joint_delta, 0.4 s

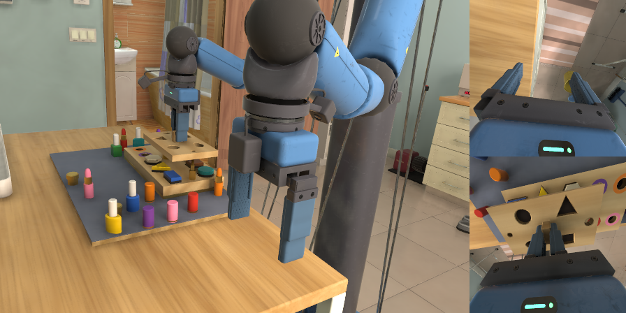R joints -14 -7 118 -1 -111 -166, 363 -162 131, 1 0 -100, -1 -100 0, 14. L joints 23 21 91 1 -113 -23, 505 385 185, 0 0 -100, 0 100 0, 94. Torso joints 793. Base. Camera 761 705 409, -52 -79 -32, -85 53 7

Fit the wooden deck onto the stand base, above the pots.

R499500479500515501494 L500500501500500500500 B500500500
